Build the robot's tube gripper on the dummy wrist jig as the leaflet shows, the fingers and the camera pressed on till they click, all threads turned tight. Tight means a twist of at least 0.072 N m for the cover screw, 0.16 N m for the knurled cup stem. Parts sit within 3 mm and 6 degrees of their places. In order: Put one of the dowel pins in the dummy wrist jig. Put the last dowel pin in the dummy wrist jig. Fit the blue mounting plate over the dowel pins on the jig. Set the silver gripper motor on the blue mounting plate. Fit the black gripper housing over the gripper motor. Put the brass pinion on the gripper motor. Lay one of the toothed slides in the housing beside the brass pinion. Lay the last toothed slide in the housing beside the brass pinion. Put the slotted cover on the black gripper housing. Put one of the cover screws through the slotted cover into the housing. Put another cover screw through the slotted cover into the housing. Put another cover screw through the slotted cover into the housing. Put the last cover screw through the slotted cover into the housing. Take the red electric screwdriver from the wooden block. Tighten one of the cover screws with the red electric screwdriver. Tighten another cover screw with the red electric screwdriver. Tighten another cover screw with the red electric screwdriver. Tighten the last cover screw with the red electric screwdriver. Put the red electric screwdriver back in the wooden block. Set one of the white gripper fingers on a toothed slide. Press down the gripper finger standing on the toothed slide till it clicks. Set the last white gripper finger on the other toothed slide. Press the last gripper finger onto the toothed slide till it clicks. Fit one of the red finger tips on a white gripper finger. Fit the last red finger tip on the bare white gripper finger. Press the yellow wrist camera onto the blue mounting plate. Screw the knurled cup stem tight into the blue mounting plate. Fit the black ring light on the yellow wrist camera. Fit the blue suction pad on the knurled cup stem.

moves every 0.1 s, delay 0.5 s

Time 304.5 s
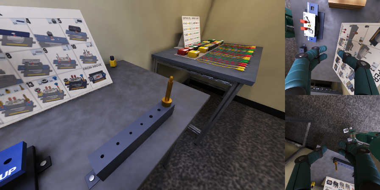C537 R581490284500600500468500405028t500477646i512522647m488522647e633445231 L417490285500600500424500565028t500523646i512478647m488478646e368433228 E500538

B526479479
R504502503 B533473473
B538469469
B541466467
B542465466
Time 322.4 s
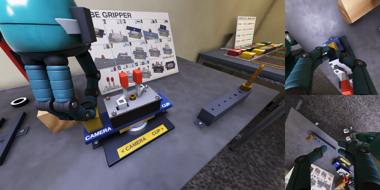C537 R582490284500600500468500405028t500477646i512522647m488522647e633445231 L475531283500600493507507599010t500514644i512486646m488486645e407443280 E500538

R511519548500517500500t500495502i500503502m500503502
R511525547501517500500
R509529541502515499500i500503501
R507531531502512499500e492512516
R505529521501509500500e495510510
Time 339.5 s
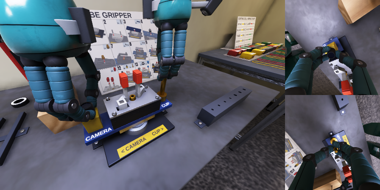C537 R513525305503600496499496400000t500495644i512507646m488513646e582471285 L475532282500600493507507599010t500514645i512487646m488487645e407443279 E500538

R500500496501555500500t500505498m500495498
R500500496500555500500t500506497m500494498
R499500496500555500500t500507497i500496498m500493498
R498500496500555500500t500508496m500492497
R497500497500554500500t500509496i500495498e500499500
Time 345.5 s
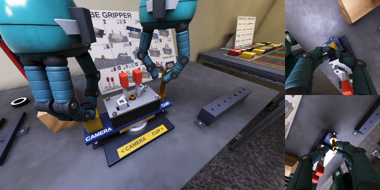C537 R511525303506600501591495460013t500484646i512515647m488514647e580469285 L475532282500600493507507599010t500514645i512487646m488487645e407443280 E500538

R500500501500509500500t500502499i500498499m500496499
R501500501500521499500t500504498i500494498m500496498
R501500502501534500500t500507496i500491497m500493496
R502500503501544500500t500509495i500491497m500492496
R503500502500551500500t500507497i500494498m500494498
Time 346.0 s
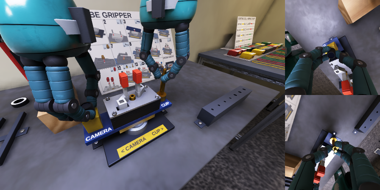C537 R511525303505600500589495455003t500492646i512513647m488510647e580469285 L475532282500600493507507599010t500514645i512487646m488487645e407443280 E500538

R504500501500554500500i500494498e504500499
R505500501500555499500e506499498
R505500500500555499500t500507497m500496498e506501498
R504500499501555500500t500508496i500493497m500495498e508502497
R504500498501555500500t500509495i500492496m500494497
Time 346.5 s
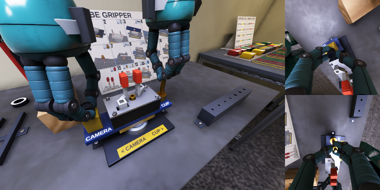C537 R511525304505600498549496413000t500494644i512510646m488506646e581470285 L475532282500600493507507599010t500514645i512487646m488487645e407443280 E500538

R504500497500554500500t500510495i500491496m500494497
R503500497500554500500
R502499497500555500500
R501499496500555500500
R500499496500555500500e505499499
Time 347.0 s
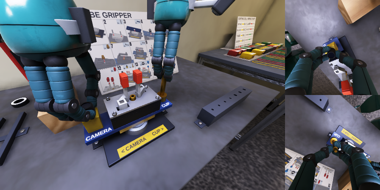C537 R513525304501600495449496414000t500494645i512510646m488505646e584471284 L475532282500600493507507599010t500514645i512487646m488487645e407443279 E500538

R499499496500554500500t500508496i500492497m500495498e503498499
R498499496500555499500t500509496i500491497e501500499
R497500496501555500500e499501500
R496500496501555500500e498501501
R496500497500555500500t500510495m500495498
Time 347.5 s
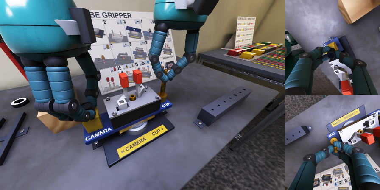C537 R515525302496600497400496501000t500495644i512510646m488504645e588473282 L475532282500600493507507599010t500514645i512487646m488487645e407443279 E500538

R495499498500554500500
R495500499500555500500
R495500500501555500500
R495499501501555500500
R495499502500554500500
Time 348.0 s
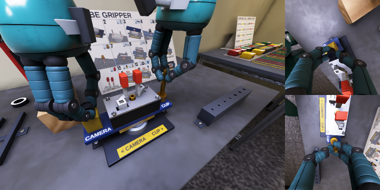C537 R514525301496600502451496587000t500495645i512510646m488504645e589473282 L475532282500600493507507599010t500514645i512487646m488487645e407443280 E500538

R496500503500554500500e490501503
R497500504501554500500e491500503
R498499504501548500500
R499499503500539500500
R499500502500523499500t500507496i500493497m500495498
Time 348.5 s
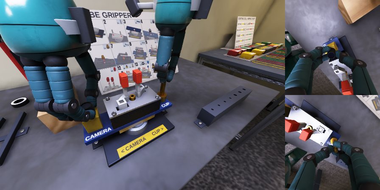C537 R511525301500600505550496586000t500495644i512509646m488504645e585475283 L475532282500600493507507599010t500514645i512487646m488487645e407443280 E500538

Rt500506498i500495498m500496499
R500499500
hold
Rt500507497i500494498
hold
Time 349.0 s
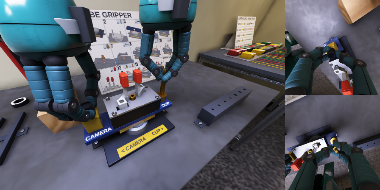C537 R510525302504600503598496518000t500496644i512509646m488505645e581476284 L475531282500600493507507599010t500514645i512487646m488487645e407443280 E500538

R500500500500499500500t500505497i500495498m500496498
R500500500500497500500t500499499i500499499m500501499
R500500499500491500500t500492500i500503499m500507500
R501500499500481500500t500490501i500505500m500509501
R501500498500468500500t500490501i500504500m500510501
R503499498500455500500t500495500i500503500m500511502
R504499498499446500500t500498500i500502500m500511502
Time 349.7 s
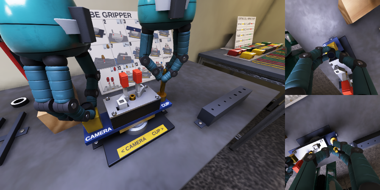C537 R510525302504600504599495516000t500495645i512509647m488505646e581476285 L475531282500600493507507599010t500514645i512487646m488487645e407443280 E500538

R504500498499443500500
R503501498499444500500m500504501e510494497
R503500499499444500500i500499500m500498500
R504499500499444500500m500496500
R504501501499444500500
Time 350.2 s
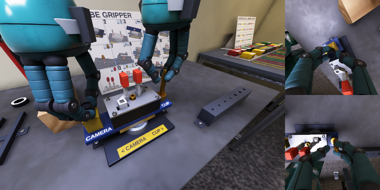C537 R511525301502600506580495560011t500485645i512515647m488510645e583475284 L475531282500600493507507599010t500514645i512487646m488487645e407443280 E500538

R503500501499443501500i500499500
R503500502499443501500
R502500503500444500500m500499500
R501500503500444500500
R501500503500443500500
